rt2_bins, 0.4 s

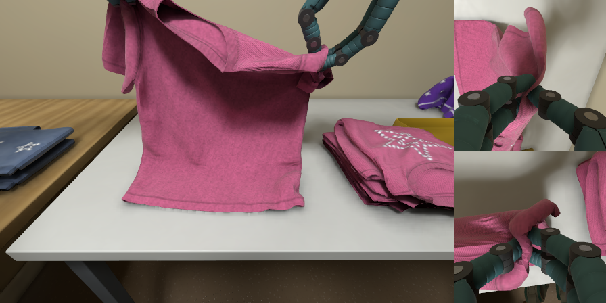R 498 -140 213, 27 14 -95, -22 -95 -20, 0, tips 0 -12 143, 12 0 145, -12 0 146. L 537 148 290, 28 -14 -95, 96 2 29, 0, tips 0 5 145, 12 -3 147, -12 -3 147. Base. Head 0 34. Camera 197 0 254, 83 0 -56, 0 -100 0

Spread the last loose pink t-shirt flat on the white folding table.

0 142 128 115 128 131 126 255 128 128 128 128 128 128 128 128 128 144 128 115 128 132 128 255 128 128 128 128 128 128 128 128 128 128 128 128 128 128
